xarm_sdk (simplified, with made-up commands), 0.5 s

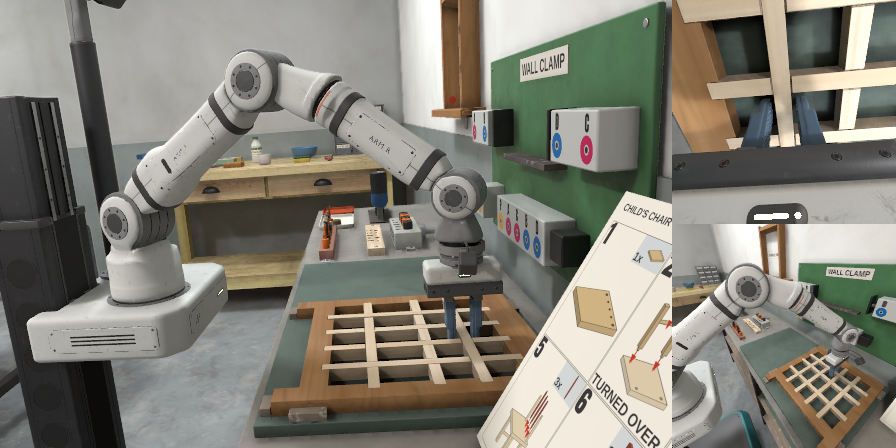R 664 -232 32, 0 0 -100, -100 -4 0, 24. Camera 548 -1002 383, -9 97 -21, 99 7 -8
arm.set_servo_cartesian([664.3, -232.4, 31.8, -179.8, 0.2, -87.7])
arm.set_gripper_position(185)

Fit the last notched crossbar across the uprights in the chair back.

arm.set_servo_cartesian([659.9, -231.2, 73.1, -179.8, 0.2, -87.7])
arm.set_gripper_position(278)
